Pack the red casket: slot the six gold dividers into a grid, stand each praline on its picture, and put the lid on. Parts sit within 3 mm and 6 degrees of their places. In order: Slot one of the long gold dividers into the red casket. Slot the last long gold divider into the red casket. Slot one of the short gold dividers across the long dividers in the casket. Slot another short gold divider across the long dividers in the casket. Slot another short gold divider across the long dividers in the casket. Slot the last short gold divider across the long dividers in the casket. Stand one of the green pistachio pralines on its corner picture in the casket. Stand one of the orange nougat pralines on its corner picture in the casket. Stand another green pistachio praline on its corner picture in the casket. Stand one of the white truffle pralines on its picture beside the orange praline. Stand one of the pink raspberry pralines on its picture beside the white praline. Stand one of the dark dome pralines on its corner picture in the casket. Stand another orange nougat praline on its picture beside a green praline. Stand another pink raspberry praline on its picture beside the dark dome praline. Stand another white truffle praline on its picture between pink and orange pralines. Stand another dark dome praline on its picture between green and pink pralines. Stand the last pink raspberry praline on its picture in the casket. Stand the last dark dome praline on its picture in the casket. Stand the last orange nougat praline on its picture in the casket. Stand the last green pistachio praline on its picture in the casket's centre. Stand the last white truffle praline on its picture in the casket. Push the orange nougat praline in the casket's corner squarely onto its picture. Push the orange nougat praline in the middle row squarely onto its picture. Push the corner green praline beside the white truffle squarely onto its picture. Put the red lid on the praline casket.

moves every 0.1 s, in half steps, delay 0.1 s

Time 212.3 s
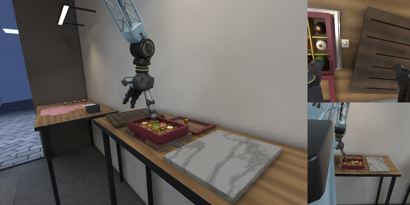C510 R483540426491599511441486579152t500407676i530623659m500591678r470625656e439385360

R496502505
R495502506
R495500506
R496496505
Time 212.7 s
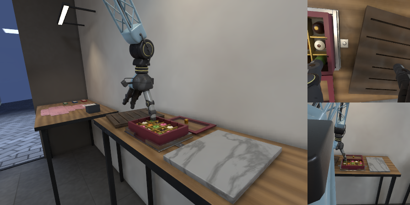C510 R483540427492599511441487579152t500407676i530623659m500591678r470625656e439385361

R498492503
R500488500
R501484498
R501478496
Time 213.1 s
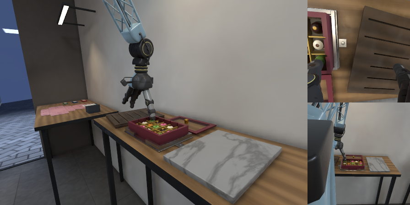C510 R482539428492599511441486579152t500407676i530623659m500591678r470625656e439384361

R503470492t500502500i500502498m500498500
R516464469t500506500m500495500
R531462443t500508500m500492500
R543470420t500508500m500490500
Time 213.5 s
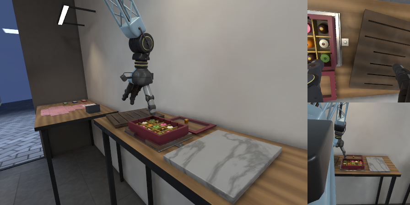C510 R484534425492599511440486579152t500410676i530622659m500588678r470625656e436381358

R547480411t500507502i500501499m500489503r500497503
R548486406t500499500i500503498m500501500r500499501
R548486406t500500499m500500499
R545486414t500502499r500501499
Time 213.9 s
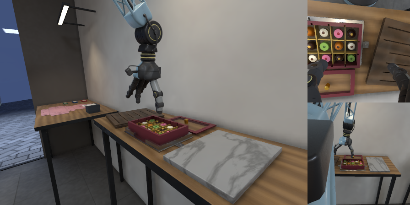C510 R493529408492599511440486579137t500417677i530622659m500578680r470624658e435379347

R538488426t500505501i500501499m500493501r500499500
R532490441t500518503i500494505m500473503r500495504
R525494451t500501500i500501500m500498500r500501499
R518496466m500508498
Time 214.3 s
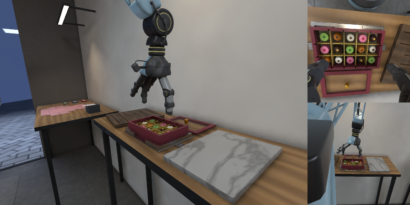C510 R501526392492599511441486579125t500422677i530623658m500570680r470622659e435379338

R511498478
R506498492
Rt500499499
R500500500
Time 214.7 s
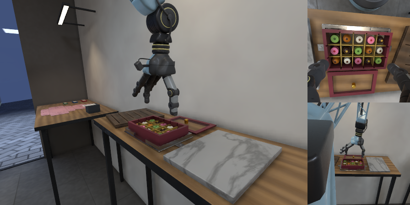C510 R504525387492599511440486579134t500420677i530624657m500577678r470624657e435380335

hold
hold
R491506498t500496500m500503500
R481516498t500493500m500507500
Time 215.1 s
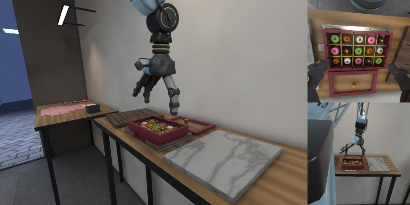C510 R504525387492599511441486579135t500420676i530624657m500578678r470625657e435380335

R467528498t500493501m500509500
R457538497t500493501m500509500
R451544495t500495500
R451542495t500496499
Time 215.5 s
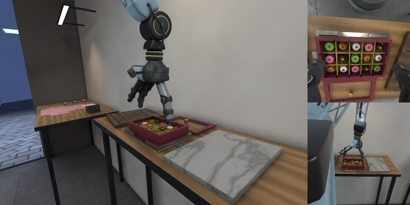C510 R497532387492599511440486579152t500411677i530624657m500590678r470625657e435380335

R462534497
R474524498
R487518500
R494514501t500499500
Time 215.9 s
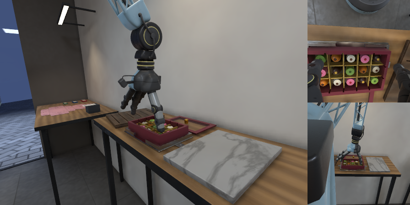C510 R490538386492599511441486579152t500408676i530624657m500591678r470625657e435380336

R500512500
R501508498
R501504498
R501502498
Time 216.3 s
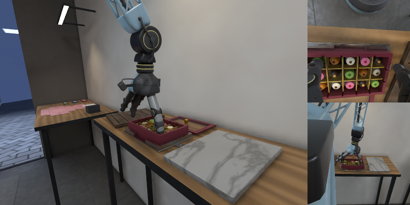C510 R489540386492599511440486579152t500407676i530624657m500591678r470625657e436381336

R502502497
R502500497
R500496497
R498492499
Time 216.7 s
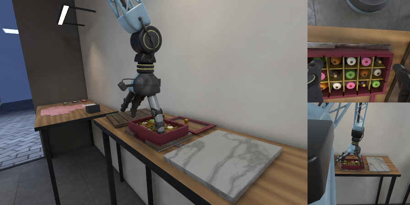C510 R490540385492599511440487579152t500407676i530624657m500591678r470625657e436381336

R500488500
R502484501
R503476502
R507466500t500502500m500498500
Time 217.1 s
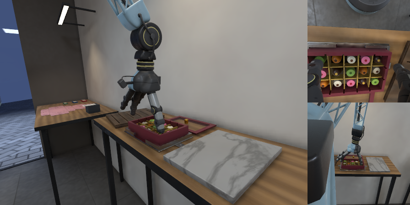C510 R490538385492599511441486579152t500407676i530624657m500591678r470625657e435380336

R528456503t500506500m500495500
R548450506t500509500m500492500
R557458508m500491500
R551472506m500496500
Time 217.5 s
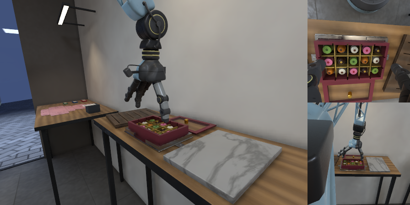C510 R496529386492599511441486579145t500415676i530624657m500583679r470625657e433378335

R536484505t500502500m500497500
R525490504t500502500
R512494501t500500501m500497501
R504498501t500508502i500495504m500485502r500495504
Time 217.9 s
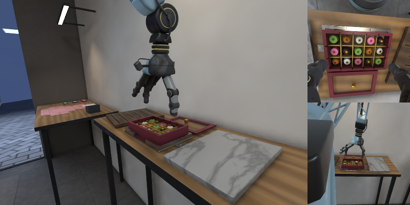C510 R504525387492599511441486579138t500418676i530624657m500579679r470625657e435380335

Rt500502499i500501500m500500499r500501500
Rt500506501i500499501m500494501r500499501
Rt500498498i500503498m500508498r500502498
Rt500500499m500500499
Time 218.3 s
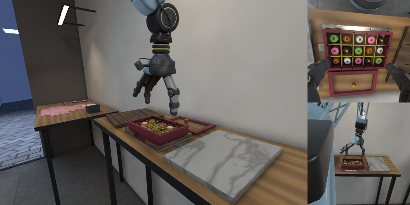C510 R504525387492599511441486579128t500422677i530623658m500573680r470624658e435380335

R502500501t500503499m500496499
R505502504t500507499m500491499
R508502506t500510500m500489500
R510504507t500511500m500489500
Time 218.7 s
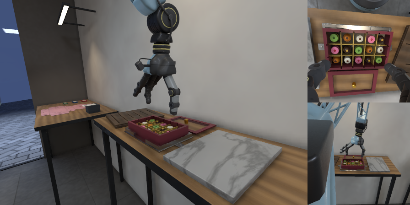C510 R504526388492599511441486579119t500426676i530625657m500568678r470624657e435380335

R511504508m500489500
R514504511t500507500m500489500
R519504514t500506500m500489500
R521506516t500508500m500488500
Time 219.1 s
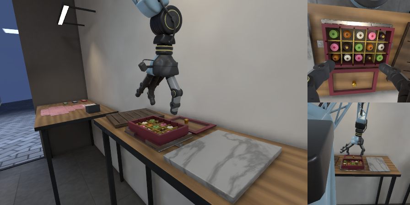C510 R507526389492599511441486579097t500435676i530625657m500555678r470624657e437382336

R524508518t500509500m500488500
R526508519498500499500t500510500m500488500
R526508522t500509500m500488500
R526508522497500498500t500509500m500488500
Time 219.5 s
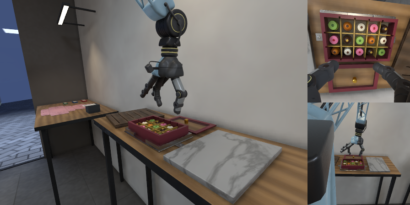C510 R512528393492599510440487579073t500444676i530625657m500541678r470624657e441385339

R527508520t500509500m500488500
R529508522498500496500t500510500m500489500
R529508522498500496500t500511500m500495500
R526508522497500498500t500512500m500495500
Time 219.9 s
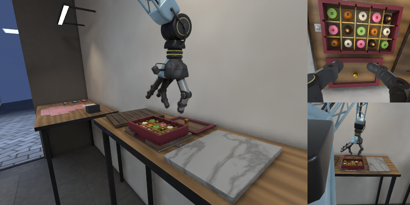C510 R518530397493599509440489579049t500455676i530625657m500527678r470624657e445389343

R527508520497500498500t500512500
R527508520497500498500t500512500
R527508520498500496500t500505500
R524508521496500495500t500506498i500498502m500489496r500498502
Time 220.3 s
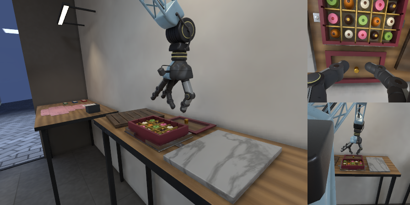C510 R523531402494600507440491580032t500468676i530625657m500524678r470624657e448393347

R523510520t500502500i500499500m500500499r500501500
R521512518497500498500t500505500m500502500
R522512514497500498500t500505499i500499500m500497499r500499501
R519510514497500498500t500510497i500499501m500484495r500494505
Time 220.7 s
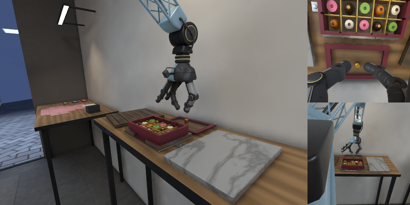C510 R528534405496600505440494580026t500472676i530620661m500522677r470625656e451396351

R518510513497500498500t500501500i500505495m500502501r500499500
R514514511497498498500t500499501i500503497r500502498
R513514510i500505496
R510512510498500496500
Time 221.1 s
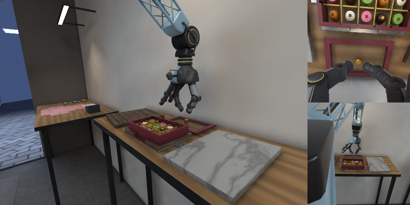C510 R532536408498600502439497579022t500475675i530618663m500520677r470623658e453399355

R510512507
R507512508i500505496
R506512505
R506510505
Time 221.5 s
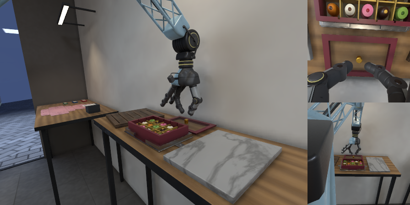C510 R533539409499600502440498580025t500475676i530623658m500523678r470625657e455402357

R505508504
R503508502
R502506501
R502506501
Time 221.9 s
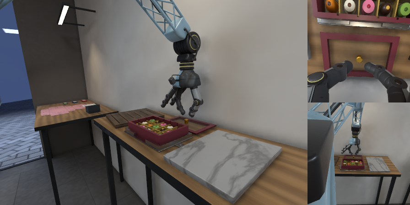C510 R534541410499600502440498580025t500475676i530625657m500523678r470625657e456403358

R502504501
hold
hold
hold
R496508499
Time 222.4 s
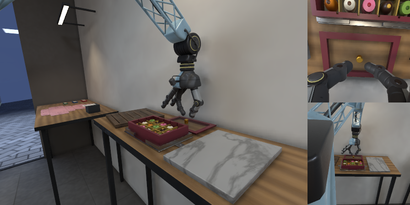C510 R535541410499600502440498580025t500475676i530625657m500523678r470625657e456404358

R493518500
R493526500
R497528500
R500522500
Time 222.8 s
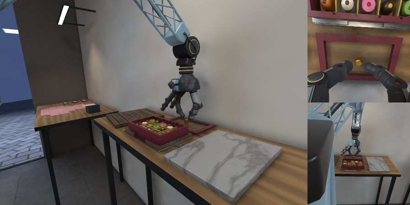C510 R534545410499600502440498580025t500475676i530625657m500523678r470625657e457405359

R500516500t500501500m500499500
R500510500t500504500m500496500
R500510500
Rt500504500m500496500
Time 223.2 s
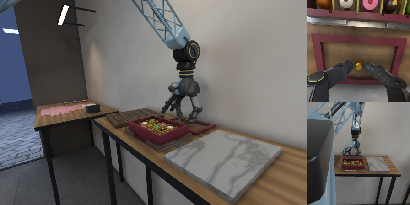C510 R534548410499600502440498580021t500476676i530625657m500521678r470625657e458407359

Rt500504500m500496500
Rt500504500m500501500
Rt500504500m500501500
Rt500504500
Rt500501500m500496499
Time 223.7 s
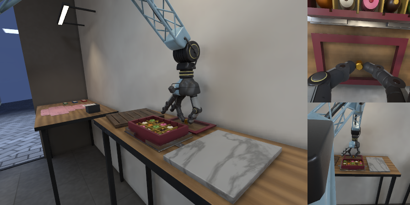C510 R534549410499600501440498580016t500481676i530625657m500520678r470625657e458407359

Rt500504498i500496503m500490497r500496504
R497498500t500507497i500493506m500485495r500493506
R498492499t500508497i500493506m500485495r500493506
R500480500i500492506m500488496r500492506
R500466500t500504499i500492506m500493498r500492506
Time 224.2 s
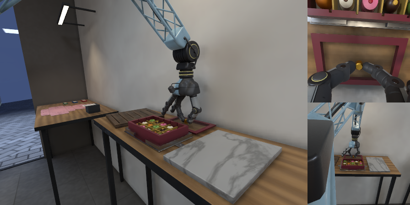C510 R534548410499600502440498580013t500482675i530619662m500517678r470619662e458407359

R498452499i500492506m500495498r500492506
R495440496i500492505m500494498r500492505
R480442487t500505498i500492505m500492497r500492505
R456458472t500506497i500493504m500490496r500492505
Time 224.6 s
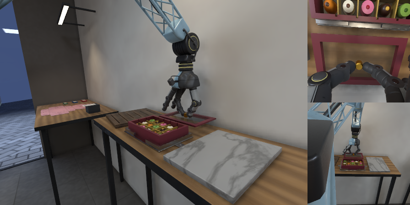C510 R533540410499600502440498580013t500481676i530610669m500518678r470610668e455402358

R435476456t500507497i500492504m500489496r500492505
R426490449t500508497m500487495r500493503
R426496449t500509497i500494503m500486495r500496502
R428500453i500495502r500497501
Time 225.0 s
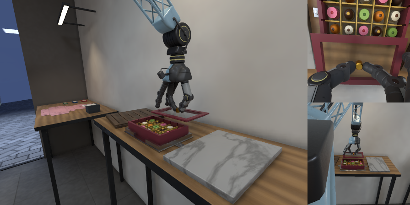C510 R522534402500600502440498580013t500482675i530600674m500518678r470600674e447391353

R436498459r500496502
R448500466i500497501
R462502474
R475502484
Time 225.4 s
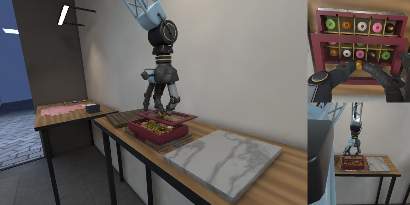C510 R509534394500600502439498580012t500482675i530595676m500518678r470596676e439383348

R484502491
R495500496499500502500
hold
hold
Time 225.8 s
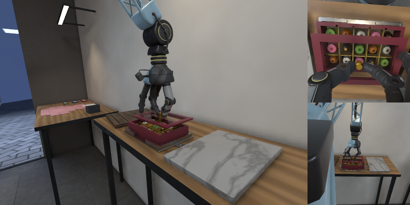C510 R505534391499600502440498580012t500482675i530595676m500518678r470595676e438382347

hold
R492500497
R484502491
R478504486
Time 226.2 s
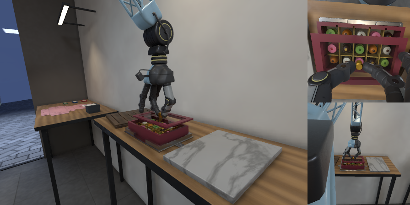C510 R505534391499600501440498580012t500482675i530595676m500518678r470595676e438382347

R476504485500502500500
R483506490
R488506493
R495506496
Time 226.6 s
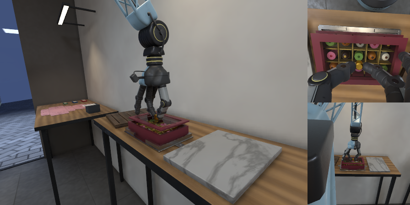C510 R501535389499600501440498580012t500482675i530595676m500518678r470595676e436380346

R498506499
R500508500
R500508500
R500508500
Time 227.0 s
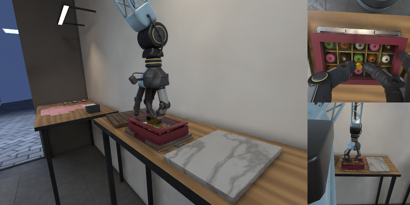C510 R500537388499600501440498580012t500482675i530595676m500518678r470595676e436380346

R500506500
hold
hold
R500500500
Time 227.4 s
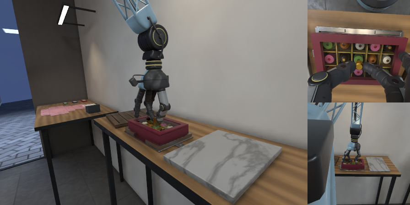C510 R500538388499600501440498580012t500482675i530595676m500518678r470595676e437381347

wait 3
Rt500506498m500489496
Rt500502499m500496499
Rt500499500m500501500
hold
Rt500499500m500501500
Rt500499500
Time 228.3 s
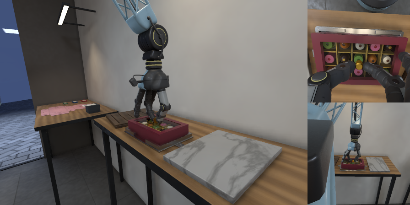C510 R500538388499600501440498580016t500480676i530595676m500520678r470595676e437381347

Rt500497500m500503500
Rt500496500m500504500
Rt500497500i500504498m500503500r500504498
Rt500498500i500515492m500501500r500516491
R500498500t500498500i500517491r500517491
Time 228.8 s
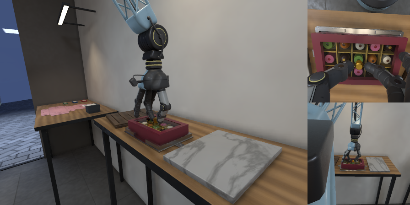C510 R500538388499600501440498580023t500477676i530597675m500523678r470597676e437381347

R500488500t500495500i500520488m500504500r500516490
R500474500t500492500i500516489m500507500r500514490
R502452501t500489500i500511491m500510500r500510492
R506432505t500488500i500506495m500511500r500509493
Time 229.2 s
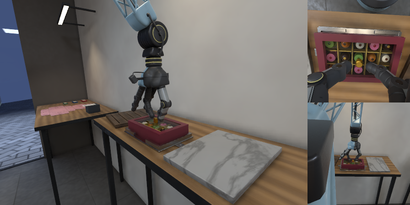C510 R500535388499600501440498580033t500471676i530620661m500527678r470618663e436380346

R516416515t500488500i500503497m500512500
R526412522498500499500t500491500i500502498
R529424524r500502498
R526440522498500499500i500504496
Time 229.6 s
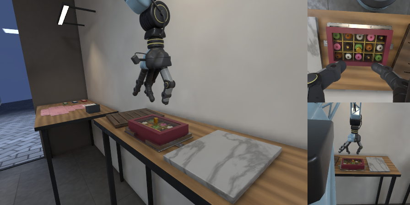C510 R504518391500600501440499580057t500459676i530622660m500540678r470624658e429374346

R521460516i500503497
R513474510
R506488505
hold
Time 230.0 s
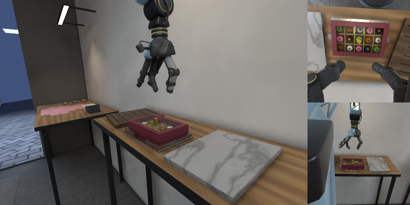C510 R508511394500600500440500580060t500458676i530620661m500541678r470625657e427373347

Ri500503497
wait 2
Ri500503497
Ri500503497
Ri500503497
Ri500503497
hold
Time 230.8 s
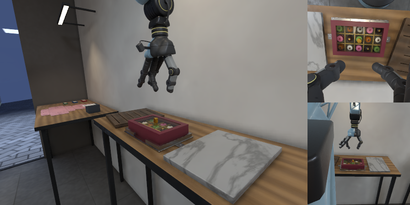C510 R508510394500600500440500580060t500458676i530616664m500541678r470625657e427373347

Ri500505496
Ri500506495
Ri500505496
Ri500505496
Ri500505496
